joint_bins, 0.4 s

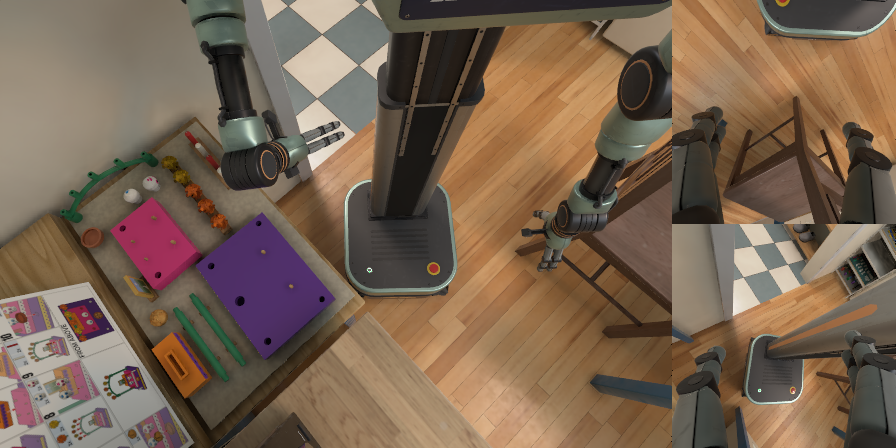R joints -49 21 109 38 -96 -103, -20 -260 902, -61 29 -74, -12 89 44, 126, tips 0 -75 146, 12 74 147, -12 74 147. L joints -7 6 28 -2 -24 2, 143 334 625, -3 12 -99, -100 1 4, 126, tips 0 75 145, 12 -74 147, -12 -74 147. Torso joints 930. Base. Camera 386 -156 1592, -30 -6 -95, 1 100 -7

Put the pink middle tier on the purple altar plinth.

138 177 114 160 154 115 255 128 128 128 128 128 128 128 128 128 128 128 128 128 128 128 255 128 128 128 128 128 128 128 128 128 128 128 128 128
